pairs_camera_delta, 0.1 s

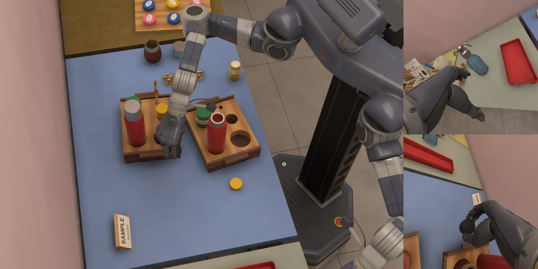R -86 48 1752, -2 55 83, -38 77 -52, 33, tips 15 20 124, 24 69 125, 6 68 125, -10 42 56, -22 42 51. L 334 406 1408, -1 54 84, 80 -50 34, 96, tips 15 12 123, 21 -106 124, 4 -106 125, -13 -107 122, -28 -104 102. Base. Camera 1657, 1 -55 -84

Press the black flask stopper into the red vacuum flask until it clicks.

R: position x=+31 y=-39 z=-22 rotation rx=+0.2 ry=+0.1 rz=-0.4 grip=-15 thumb thumb_x=+3 thumb_y=+32 thumb_z=-11 index index_x=-3 index_y=-17 index_z=-5 middle middle_x=-1 middle_y=-16 middle_z=-6 ring ring_x=+0 ring_y=+1 ring_z=-1 little little_x=+0 little_y=+0 little_z=+0 | L: position x=+0 y=+0 z=+0 rotation rx=-0.1 ry=+0.0 rz=+0.0 | base forward=+0 left=+0 turn_left=+0.0
